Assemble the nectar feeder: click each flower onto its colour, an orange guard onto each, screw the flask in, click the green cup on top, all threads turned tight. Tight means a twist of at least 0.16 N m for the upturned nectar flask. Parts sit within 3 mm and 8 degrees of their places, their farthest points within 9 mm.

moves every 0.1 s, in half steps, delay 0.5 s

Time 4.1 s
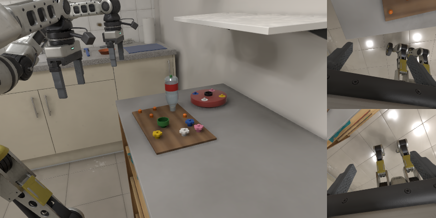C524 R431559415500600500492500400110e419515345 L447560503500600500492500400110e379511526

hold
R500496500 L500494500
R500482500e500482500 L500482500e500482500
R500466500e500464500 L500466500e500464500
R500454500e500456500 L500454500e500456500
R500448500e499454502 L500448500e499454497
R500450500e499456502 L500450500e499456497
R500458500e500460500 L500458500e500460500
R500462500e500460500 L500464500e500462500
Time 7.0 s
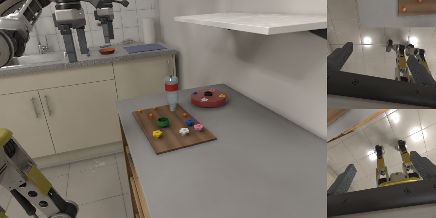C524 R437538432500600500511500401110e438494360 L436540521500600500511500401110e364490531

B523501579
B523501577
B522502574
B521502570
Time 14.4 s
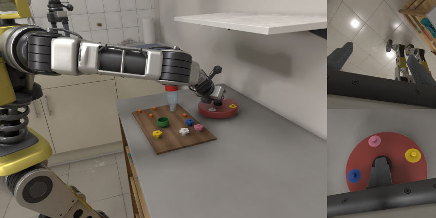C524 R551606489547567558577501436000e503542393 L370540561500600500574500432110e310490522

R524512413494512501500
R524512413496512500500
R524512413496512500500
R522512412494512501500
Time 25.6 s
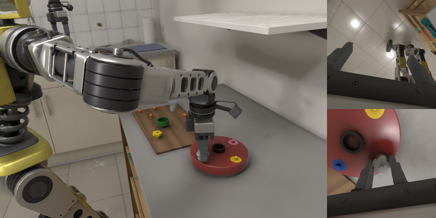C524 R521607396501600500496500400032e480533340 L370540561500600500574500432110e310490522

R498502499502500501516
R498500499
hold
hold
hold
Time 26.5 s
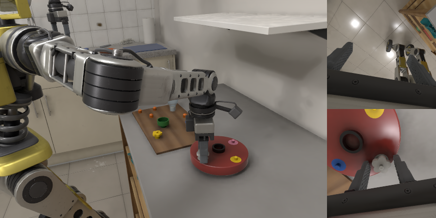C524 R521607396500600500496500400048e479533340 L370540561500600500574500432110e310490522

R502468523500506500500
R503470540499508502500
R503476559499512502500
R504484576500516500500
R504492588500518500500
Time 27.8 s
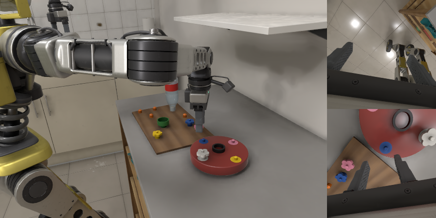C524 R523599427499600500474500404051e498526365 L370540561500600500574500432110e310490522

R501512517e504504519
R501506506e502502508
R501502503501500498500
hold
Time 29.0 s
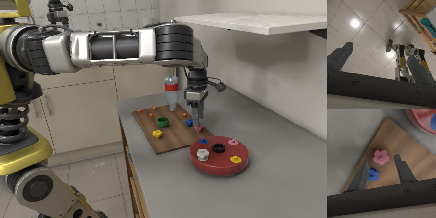C524 R524607448500600500462500408051e503527383 L370540561500600500574500432110e310490522

R502510501
hold
R500502500
R500500500500500500460
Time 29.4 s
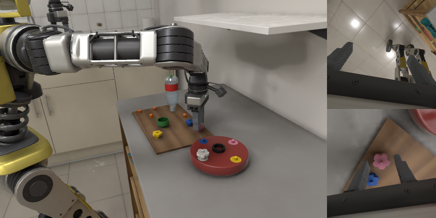C524 R524612448500600500462500408051e504529384 L370540561500600500574500432110e310490522

R500500500500500500460
R500500500500500500460
hold
hold
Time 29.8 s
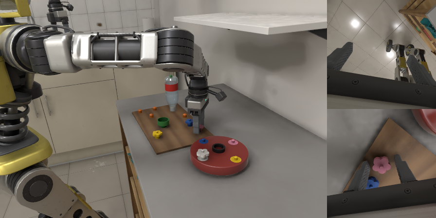C524 R524614448500600500462500408051e504530385 L370540561500600500574500432110e310490522

R500494500
R501488498
R504482493
R510476485
R520472472
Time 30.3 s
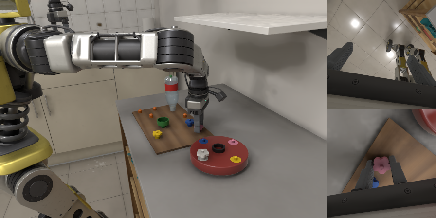C524 R524614448500600500462500408031e504530385 L370540561500600500574500432110e310490522

R528470459
R539472442
R546476430
R552480424
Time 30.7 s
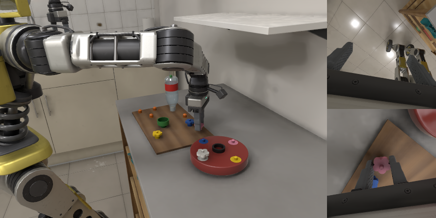C524 R525610446500600500462500408031e503529382 L370540561500600500574500432110e310490522

R553482422
R549486429
R542490441
R530496455
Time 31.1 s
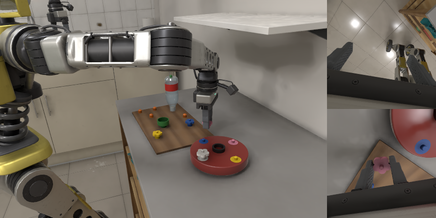C524 R533604434500600501462501408031e501528373 L370540561500600500574500432110e310490522

R520502468
R512504484
R506504494
R501504498
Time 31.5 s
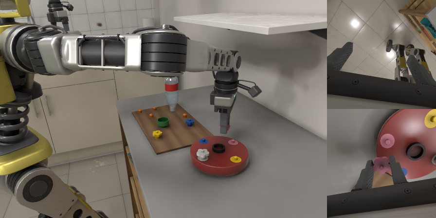C524 R544601419500600501462501408031e498528366 L370540561500600500574500432110e310490522

hold
hold
hold
R500502500
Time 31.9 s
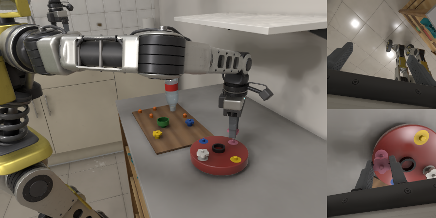C524 R547601414500600500462500408031e498528365 L370540561500600500574500432110e310490522

R502506501
R502510501
R500514500
R500516500
R500518500
R499520502
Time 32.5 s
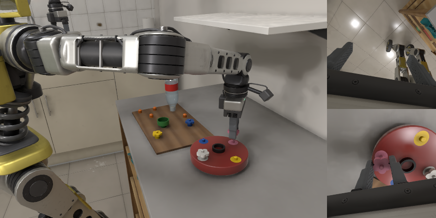C524 R547602414500600500462500408031e498528365 L370540561500600500574500432110e310490522

R498522499
R500526500
R500524500
hold
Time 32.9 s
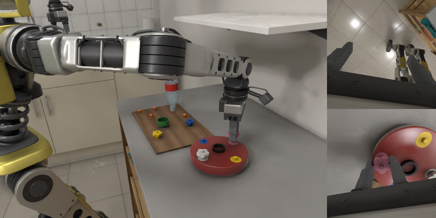C524 R547605414500600500462500408031e498529366 L370540561500600500574500432110e310490522

hold
R500512500
R500502500499500502516e500492500 Le501500498
R500500500
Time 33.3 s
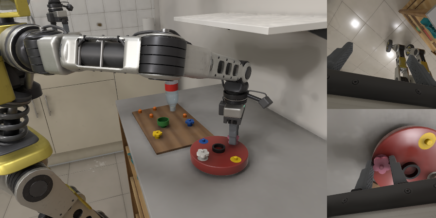C524 R547607414501600500462501408031e498530366 L370540561500600500574500432110e310490522

hold
hold
R500498500
R500494500
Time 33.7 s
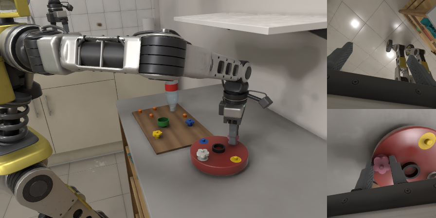C524 R547607414500600500462500408031e498529366 L370540561500600500574500432110e310490522

R499486502
R498478503
R495472508500500500503
R486468522
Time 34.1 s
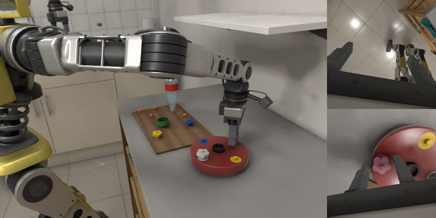C524 R547607414500600500462500408047e499529366 L370540561500600500574500432110e310490522

R476470535
R465476551
R456484567
R449494577
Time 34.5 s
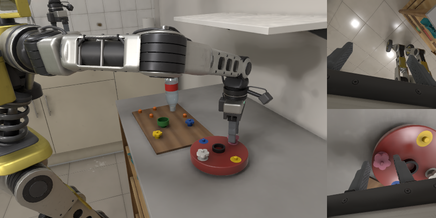C524 R546603415500600500462500408050e498528365 L370540561500600500574500432110e310490522

R445504584e515492545
R444510585e517490556
R445514584
R447522578
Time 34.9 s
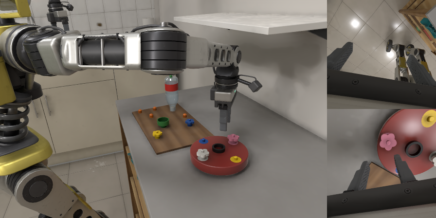C524 R539597426500600500462500408050e499526368 L370540561500600500574500432110e310490522

R453526572
R462526561
R470522545
R480518528
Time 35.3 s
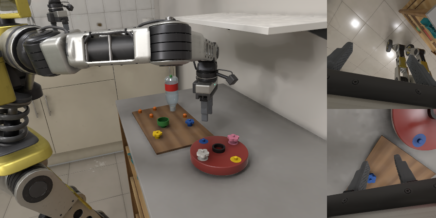C524 R527599444500600500462500408050e503525379 L370540561500600500574500432110e310490522

R490512515
R496506507
hold
R500500500
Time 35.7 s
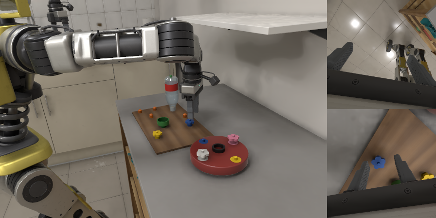C524 R518604458500600499462499408050e504527391 L370540561500600500574500432110e310490522

hold
hold
R501504498
R501510498
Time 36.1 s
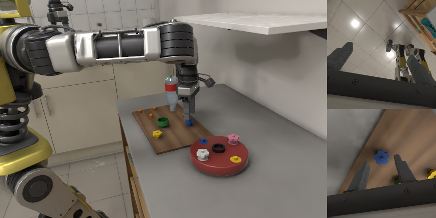C524 R517606460500600500462500408050e505527393 L370540561500600500574500432110e310490522

R501520498
R500526500
R500526500
R500524500
R500518500
R500512500
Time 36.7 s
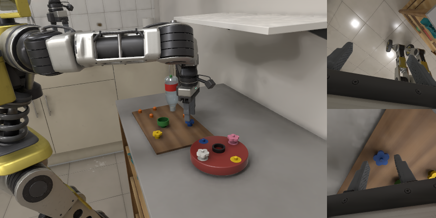C524 R517607460500600500462500408050e505528393 L370540561500600500574500432110e310490522

hold
hold
R500500500500500500460
R500500500500500500460
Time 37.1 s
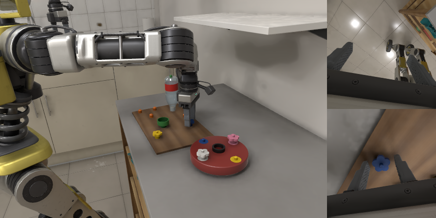C524 R517613459500600500462500408050e505530394 L370540561500600500574500432110e310490522

R500500500500500500460
R500500500500500500490
R500498500500500500490
R500494500500500500490e502490501
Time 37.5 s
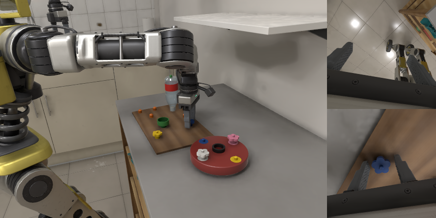C524 R517614459500600500462500408043e505531394 L370540561500600500574500432110e310490522

R500488500
R500482493
R503476480
R509472463
R510470447
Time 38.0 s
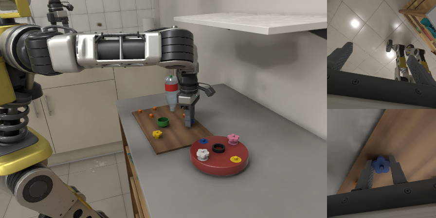C524 R517613459500600500462500408031e505530394 L370540561500600500574500432110e310490522

R511472429
R514476414
R517480405
R517482405
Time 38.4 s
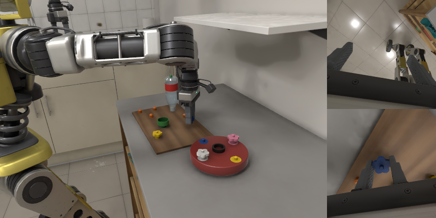C524 R518609455500600500462500408031e504528389 L370540561500600500574500432110e310490522

R515486415
R513492426
R510496443
R507500459
